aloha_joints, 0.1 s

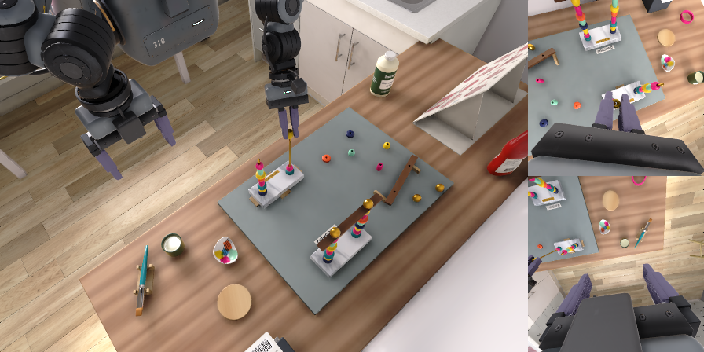R joints 148 -6 142 69 84 67 -128, 530 -313 432, 0 0 -100, 0 -100 0, 94. L joints 117 25 -106 108 -60 -3 -35, 537 20 221, 43 -25 -87, -51 -86 0, 15. Torso joints 649. Base. Camera 949 -357 894, -44 31 -84, 64 77 -6
[2.038, 0.431, -1.858, 1.892, -1.045, -0.051, -0.610, 0.16, 2.587, -0.107, 2.482, 1.210, 1.469, 1.163, -2.227, 1.00, 0.649, 0.000, 0.000, 0.000]

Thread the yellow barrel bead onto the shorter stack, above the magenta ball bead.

[2.013, 0.430, -1.869, 1.896, -1.031, -0.082, -0.613, 0.14, 2.587, -0.106, 2.482, 1.210, 1.469, 1.164, -2.227, 1.00, 0.649, 0.000, 0.000, 0.000]
